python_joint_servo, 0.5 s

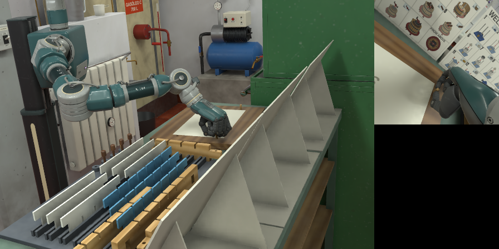R joints 60 57 -59 87 46 -65 47, 652 -340 26, 4 -1 -100, 96 -27 4, 1, tips 18 34 106, 19 56 108, 6 44 64, -10 42 58, -22 41 52. Torso joints 655. Base. Camera 723 -1660 551, -12 93 -34, 99 10 -7
arm.servo_j([1.046, 0.987, -1.036, 1.516, 0.801, -1.131, 0.813])
arm.gripper.move(0.001)
arm.move_thumb(0.018, 0.034, 0.106)
arm.move_index(0.019, 0.056, 0.108)
arm.move_middle(0.006, 0.044, 0.064)
arm.move_ring(-0.010, 0.042, 0.058)
arm.move_little(-0.022, 0.041, 0.052)
torso.move(0.655)
base.move(0.000, 0.000, 0.000)

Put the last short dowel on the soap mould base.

arm.gripper.move(0.008)
arm.move_thumb(0.018, 0.030, 0.106)
arm.move_index(0.018, 0.064, 0.108)
arm.move_middle(0.006, 0.044, 0.072)
arm.move_ring(-0.010, 0.041, 0.064)
arm.move_little(-0.021, 0.040, 0.057)
